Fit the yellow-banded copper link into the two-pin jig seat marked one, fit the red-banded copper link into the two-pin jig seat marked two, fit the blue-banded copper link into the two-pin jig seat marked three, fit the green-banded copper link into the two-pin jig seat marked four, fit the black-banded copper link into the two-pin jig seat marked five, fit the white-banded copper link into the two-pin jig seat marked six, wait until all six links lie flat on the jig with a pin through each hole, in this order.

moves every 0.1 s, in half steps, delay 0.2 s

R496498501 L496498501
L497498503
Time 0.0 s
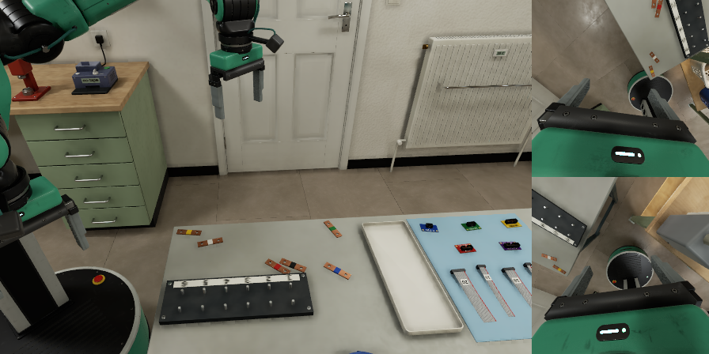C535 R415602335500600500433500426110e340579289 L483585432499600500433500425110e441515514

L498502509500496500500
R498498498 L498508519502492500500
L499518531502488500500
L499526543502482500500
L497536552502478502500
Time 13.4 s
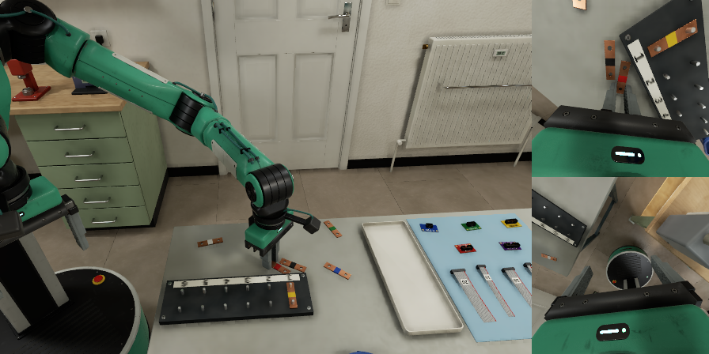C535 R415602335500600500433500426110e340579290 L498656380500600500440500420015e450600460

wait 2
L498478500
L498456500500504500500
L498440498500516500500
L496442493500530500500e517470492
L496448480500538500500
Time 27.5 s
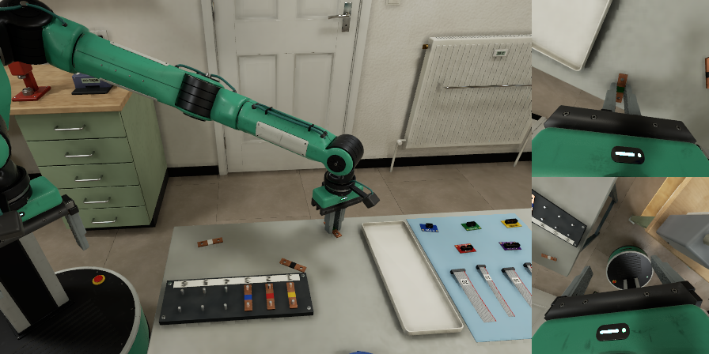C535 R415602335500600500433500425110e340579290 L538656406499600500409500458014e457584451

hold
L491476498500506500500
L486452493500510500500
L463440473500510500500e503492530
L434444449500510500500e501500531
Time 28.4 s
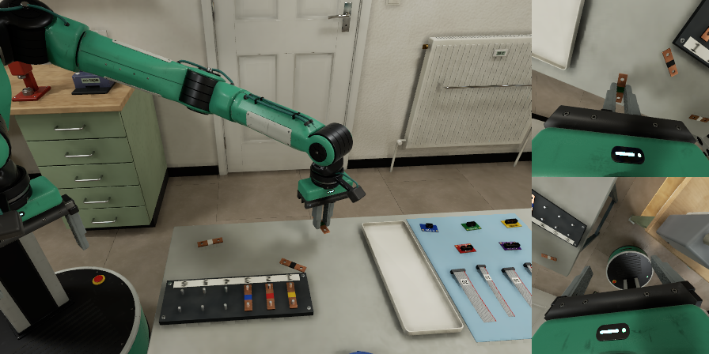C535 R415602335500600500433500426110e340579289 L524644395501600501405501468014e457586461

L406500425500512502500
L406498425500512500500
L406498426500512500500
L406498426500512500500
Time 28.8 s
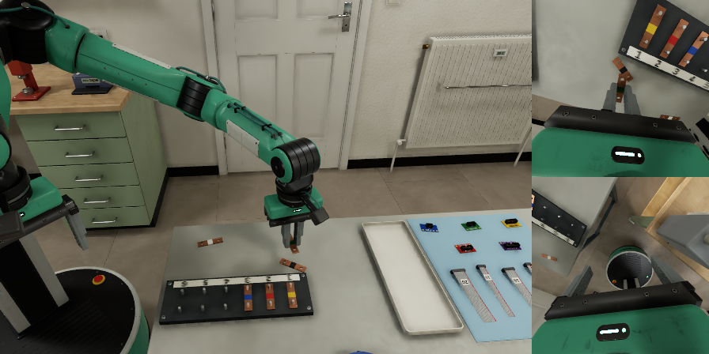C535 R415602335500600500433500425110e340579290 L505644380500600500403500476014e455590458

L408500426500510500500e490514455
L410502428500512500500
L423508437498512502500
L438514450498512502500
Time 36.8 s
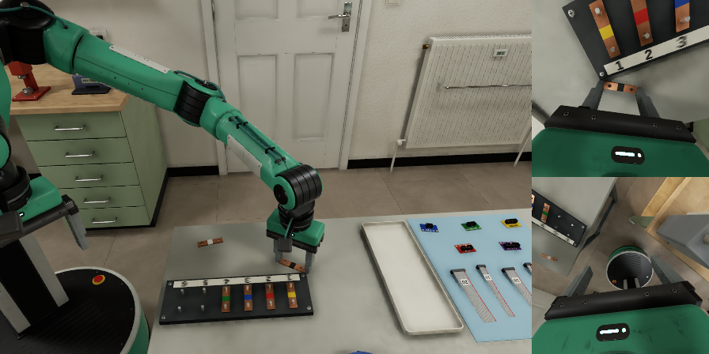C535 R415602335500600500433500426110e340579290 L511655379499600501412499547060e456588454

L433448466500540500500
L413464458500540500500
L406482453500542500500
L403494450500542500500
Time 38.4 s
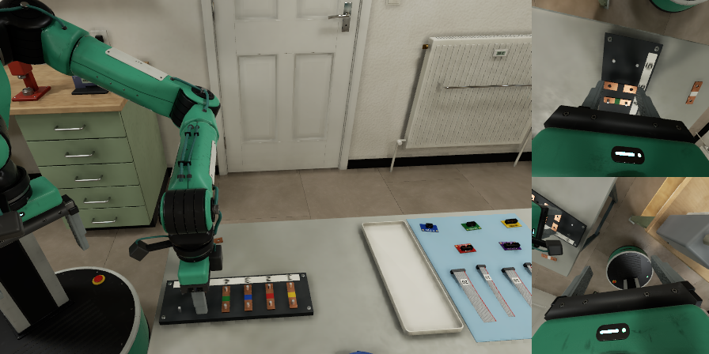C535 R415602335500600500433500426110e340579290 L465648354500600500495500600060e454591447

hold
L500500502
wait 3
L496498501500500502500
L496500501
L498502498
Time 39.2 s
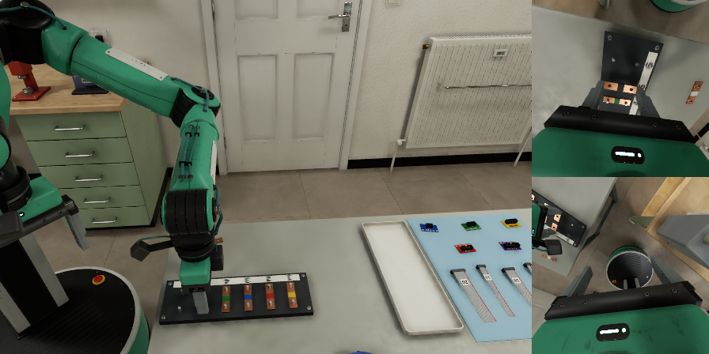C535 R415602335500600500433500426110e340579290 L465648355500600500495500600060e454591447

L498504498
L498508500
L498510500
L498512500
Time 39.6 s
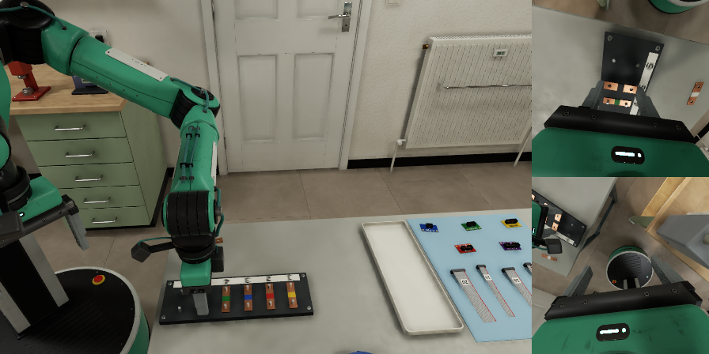C535 R415602335500600500433500426110e340579290 L465649354499600501495499600060e454591447

L498512500
hold
hold
hold
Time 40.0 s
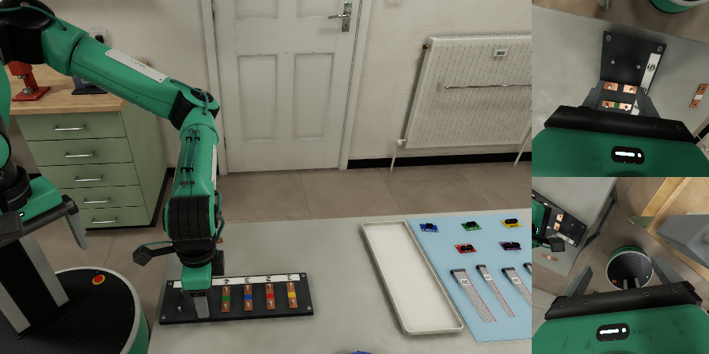C535 R415602335500600500433500425110e340579290 L465652355499600500495499600060e453592447

L498498500500500500514
L498498500500500500511
hold
hold
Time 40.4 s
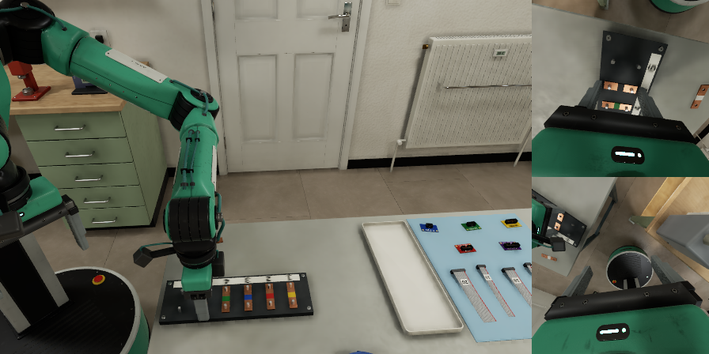C535 R415602335500600500433500426110e340579290 L465652354499600500495500600071e453592447

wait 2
L497476505500496500504
L497456513500492500500
L495452544500490498500
L492466577500490500461
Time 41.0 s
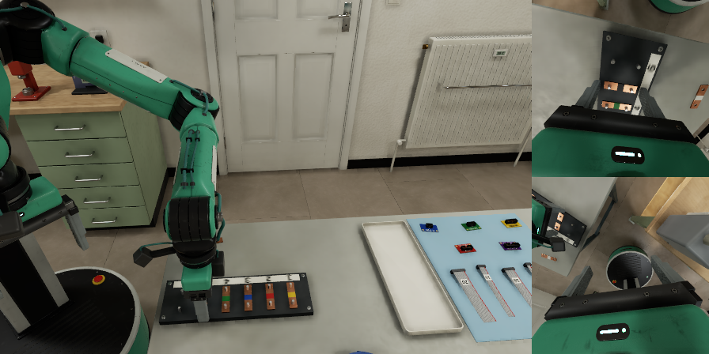C535 R415602334500600500433500426110e340579290 L465650355499600500493499600075e454591448

L491482600500490500500
L492492602500492500500
L492498602500492500500
L491502600500492500500
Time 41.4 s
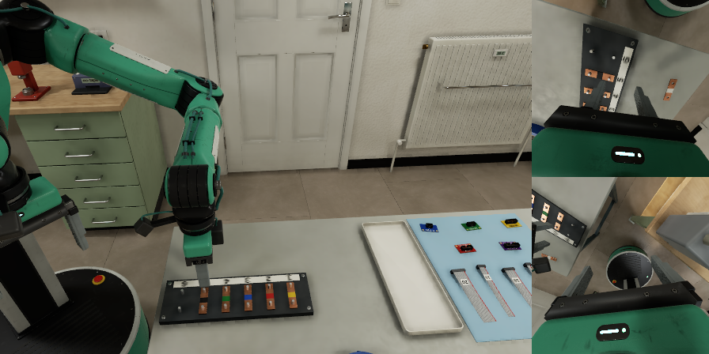C535 R415602335500600500433500425110e340579290 L464644371500600500486500599035e455589467

L492510592502490500500
L493516579502490500500
L494522555500490502500
L497522531500492502500
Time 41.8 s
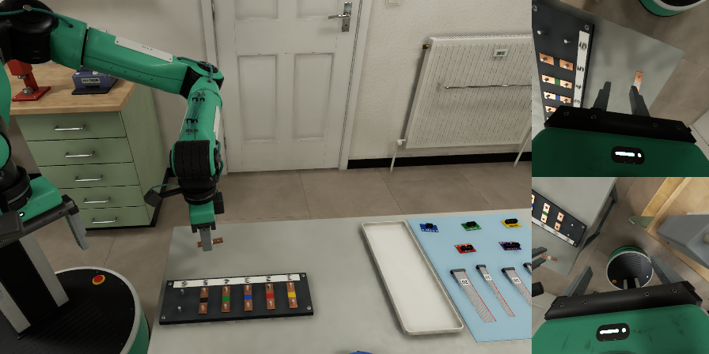C535 R415602335500600500433500426110e340579290 L463645391500600500479500598036e452586486

L496514511
hold
hold
L498498500
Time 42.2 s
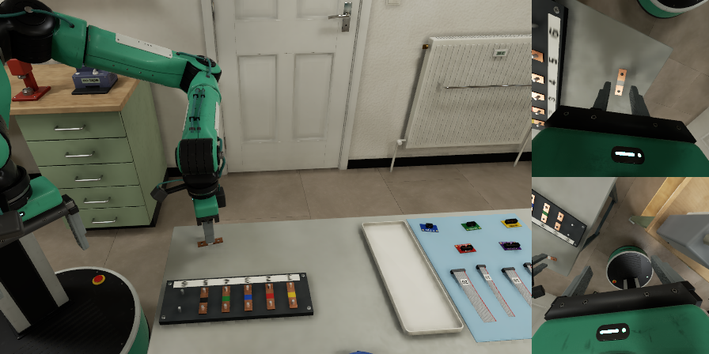C535 R415602335500600500433500425110e340579290 L462649397499600500475500597036e451585489

L498500500
L498514500
L498526500500498498494
L498526500
L498518500500500500490
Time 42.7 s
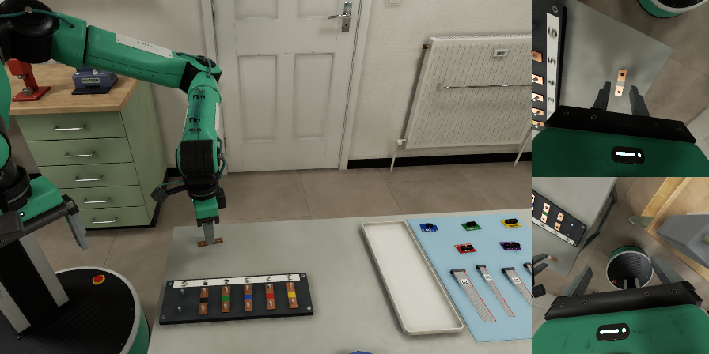C535 R415602335500600500433500425110e340579290 L462651397499600500475500597036e451587489

L498510500
L498504500
hold
L498498498
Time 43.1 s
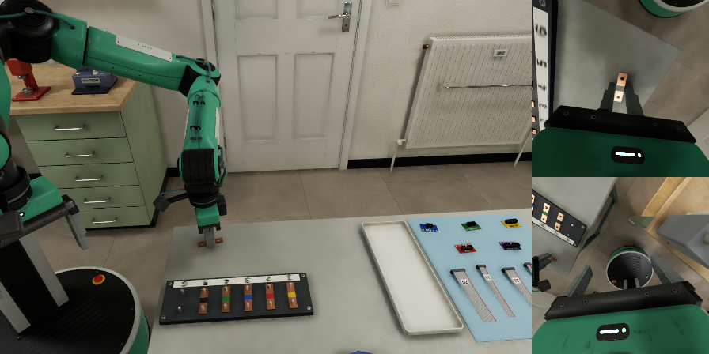C535 R415602335500600500433500426110e340579290 L462655397499600500474500597021e450588489

L498498498500500498479
hold
L498498500500500500500
hold
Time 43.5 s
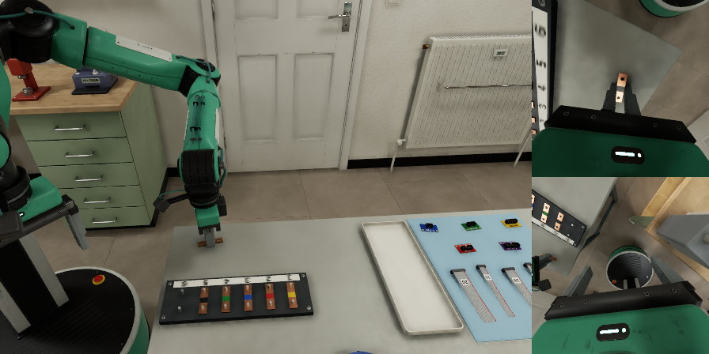C535 R415602335500600500433500426110e340579290 L462655397500600500475500597014e450588489

hold
hold
L495478497500484500500
L494458493500470500500
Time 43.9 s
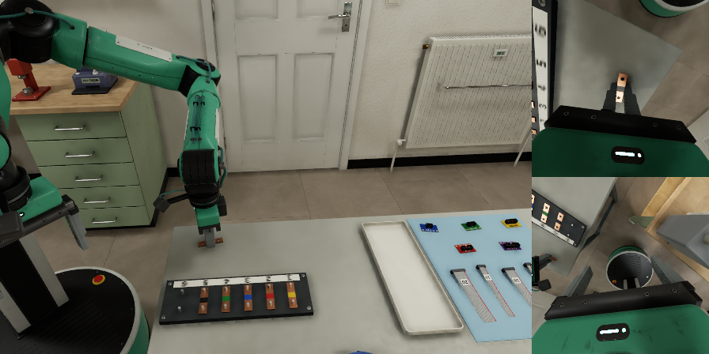C535 R415602335500600500433500426110e340579290 L462655397499600500475500597014e450588489

L494450481500462500500e510492481
L491458469500462500500
L489470457500462500500
L488478454500464500500
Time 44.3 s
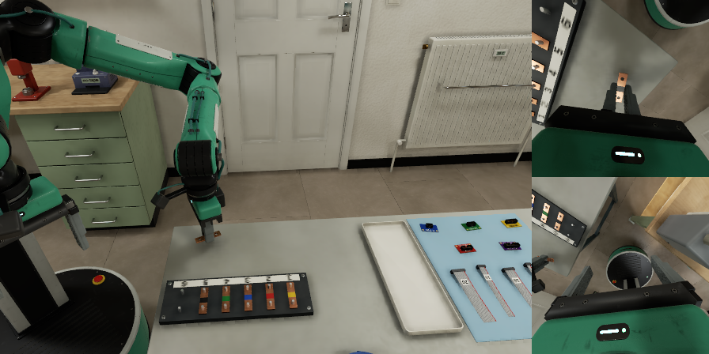C535 R415602335500600500433500425110e340579290 L462647393500600500452500588014e452586486

L487484452502464500500
L487488450500462500500
L484494448500462500500
L487496450500464498500
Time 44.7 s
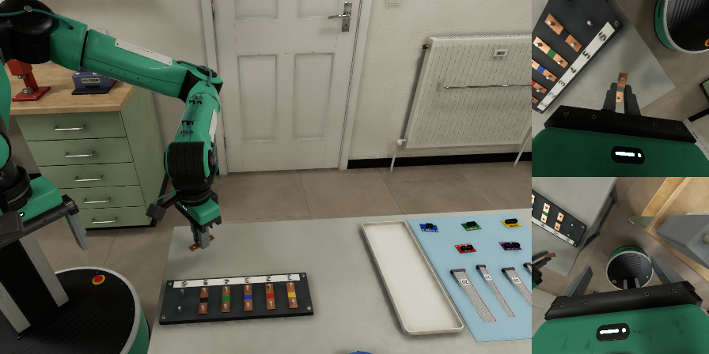C535 R415602335500600500433500425110e340579290 L459644383499600500430499571014e453590476

L486498448500464498500
L486498448500462500500
L486498448500462500500
L487498450500462500500
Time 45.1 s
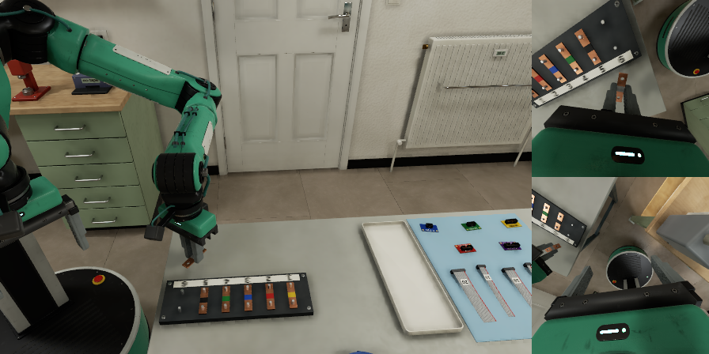C535 R415602335500600500433500426110e340579290 L457644372500600500413500550014e452595465

L485500450500464498500
L487502450500464498500
L487508450500462500500
L487512452500462500500
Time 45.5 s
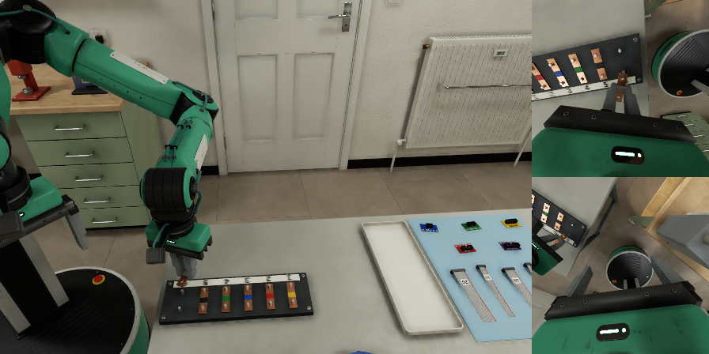C535 R415602335500600500433500426110e340579290 L455644362500600500403500525014e450598454

L488514466500464498500
L494514481498466498500
L497510495498478500500
L498502498
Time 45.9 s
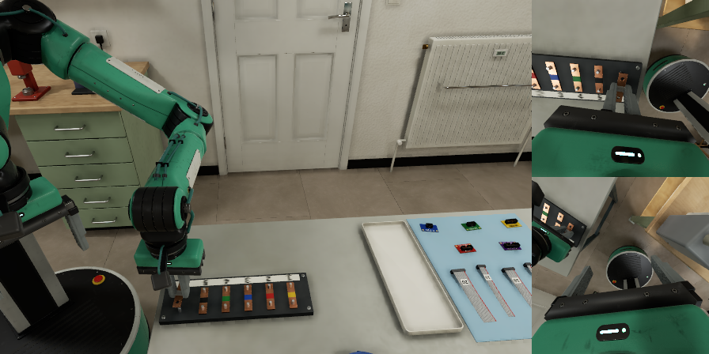C535 R415602334500600500433500425110e340579290 L453648354500600500400500498014e448602447

hold
hold
L498500500
L498502500
L498504502502498500500
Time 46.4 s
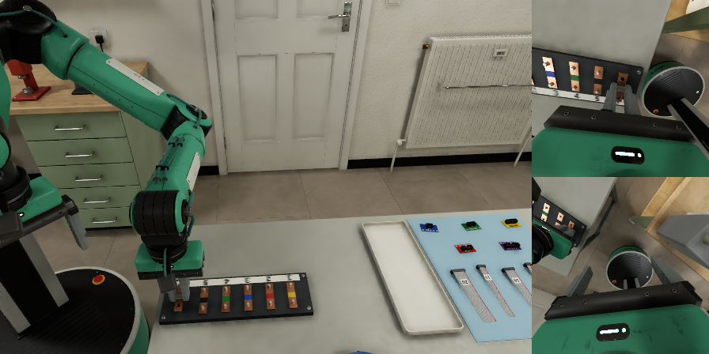C535 R415602335500600500433500426110e340579290 L453648354500600500400500495014e447602447

L498504500
L498508500
L498510500
L498514500
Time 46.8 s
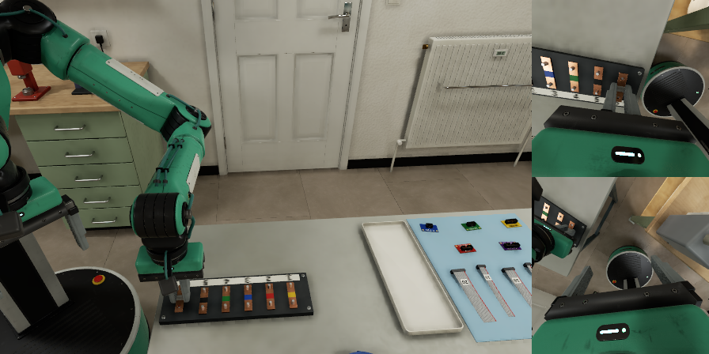C535 R415602335500600500433500426110e340579290 L453650354500600501400500494014e447603446

L498512500
L498506500
hold
hold
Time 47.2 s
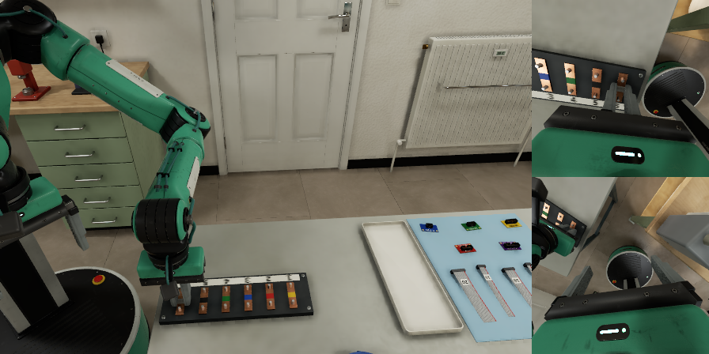C535 R415602335500600500433500426110e340579290 L453652354500600501400500494014e446604447

L498498500500500500514
L498498500500500500512
hold
hold
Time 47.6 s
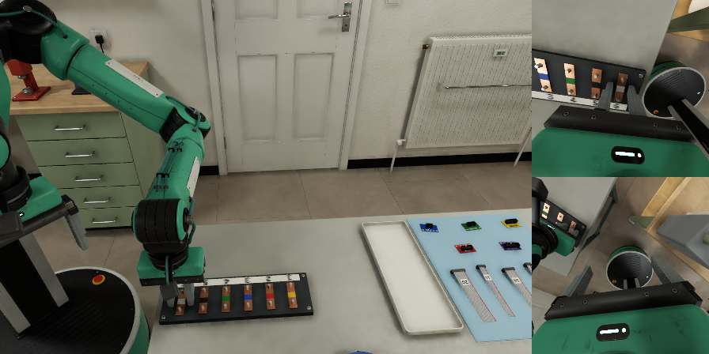C535 R415602335500600500433500425110e340579290 L453652354500600501400500494026e446604447

L498486500500500500510
L498464500
L498438500
L497422503
L497414505e519466494
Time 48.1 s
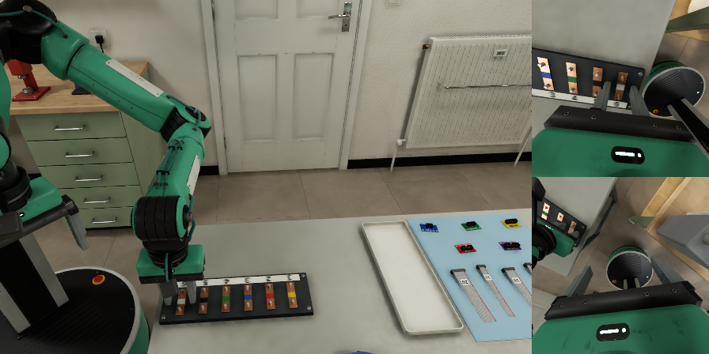C535 R415602335500600500433500426110e340579290 L453648354500600500400500494036e448602446

L498414509e529450500
L496416519e538434512
L495420532500500500500e541426528
L495436550e537428545
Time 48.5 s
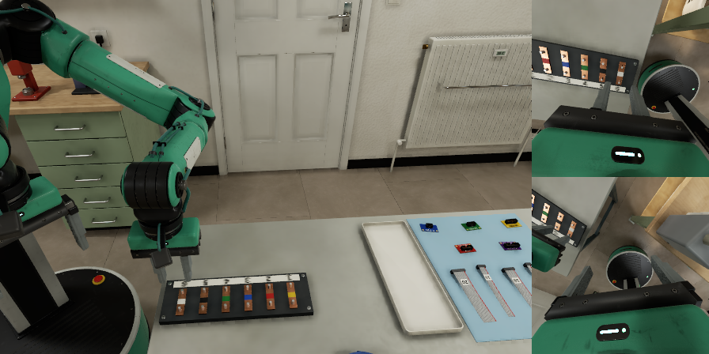C535 R415602335500600500433500425110e340579290 L453631355500600500400500494036e453592447

L493464569e522454565
L492486574e509480570
L491496563
L495496542
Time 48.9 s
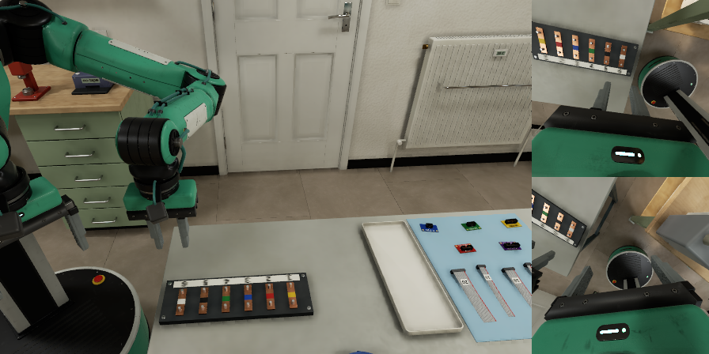C535 R415602335500600500433500426110e340579290 L452620367500600500400500494036e458582460

L496498517
hold
hold
hold
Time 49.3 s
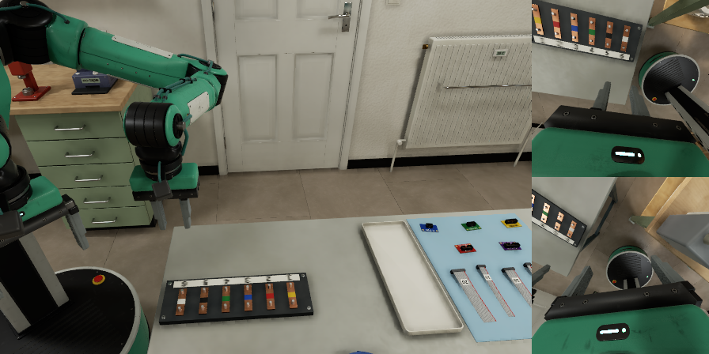C535 R415602335500600500433500426110e340579290 L452620374500600500400500494036e458581465

hold
hold
hold
L498498500
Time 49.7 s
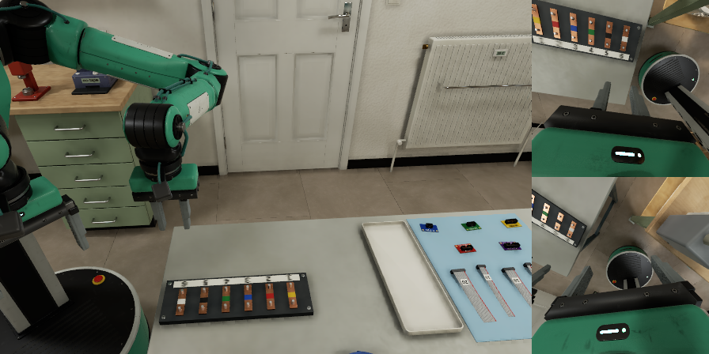C535 R415602335500600500433500425110e340579290 L452620374500600500400500494036e458581465

hold
hold
hold
hold
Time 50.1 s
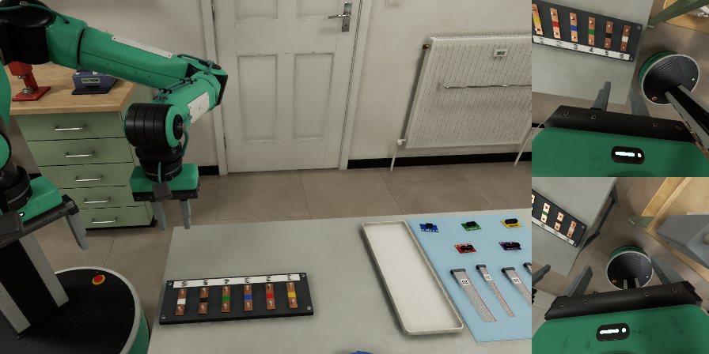C535 R415602335500600500433500425110e340579290 L452620374500600500400500494036e458581465

hold
hold
hold
hold
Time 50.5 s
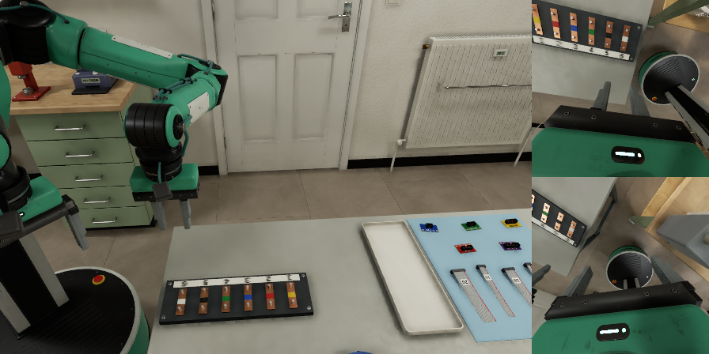C535 R415602335500600500433500425110e340579290 L452620374500600500400500494036e458581465

done
